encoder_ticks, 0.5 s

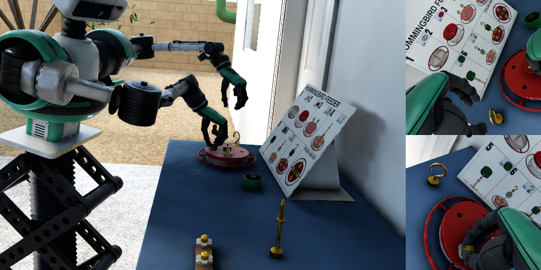R joints 88 -6 -89 87 43 -78 71, 440 222 60, 1 0 -100, 91 42 0, 6, tips 15 33 124, 24 54 125, 6 55 125, -10 43 56, -22 42 51. L joints 72 97 -56 115 96 -57 -1, 463 384 165, 1 0 -100, -94 35 -1, 34, tips 15 -22 125, 23 -71 126, 6 -72 126, -10 -40 66, -21 -39 60. Torso joints 216. Base. Camera 729 -1071 463, -24 93 -27, 96 26 7
3044,1985,1030,3040,2542,1162,2858,6,15,33,124,24,54,125,6,55,125,-10,43,56,-22,42,51,2862,3156,1407,3360,3146,1401,2032,34,15,-22,125,23,-71,126,6,-72,126,-10,-40,66,-21,-39,60,216,0,0,2048

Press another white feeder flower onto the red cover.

3046,1985,1034,3043,2543,1158,2859,10,15,32,124,24,56,125,6,57,125,-10,44,56,-21,41,51,2862,3157,1408,3360,3147,1400,2031,34,15,-23,125,23,-71,126,6,-72,126,-10,-40,66,-21,-39,60,215,0,0,2048
